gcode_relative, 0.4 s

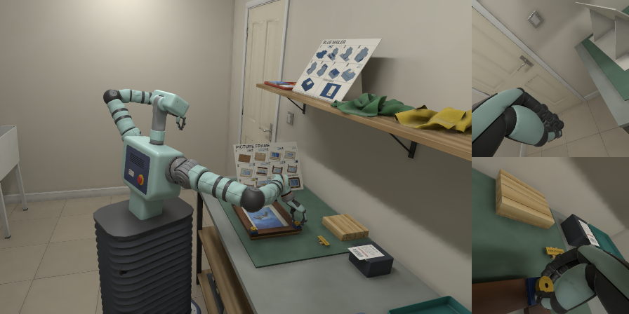R 467 -526 898, 1 1 -100, 30 -96 0, 19, tips 13 25 104, 20 55 105, 6 57 104. L 411 362 1155, 1 0 -100, -100 3 -1, 0, tips 12 -36 104, 20 -41 105, 6 -43 105. Base. Camera -617 -1249 1635, 65 69 -33, 74 -67 5

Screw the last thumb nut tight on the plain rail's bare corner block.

T1 G91 G1 X1.2 Y0.2 Z1.1 A-0.1 B-0.2 C-6.8 S16.7
T1 M100 (thumb) 0.3 -7.6 1.2
T1 M100 (index) 0.6 3.9 0.8
T1 M100 (middle) 0.2 4.9 1.3
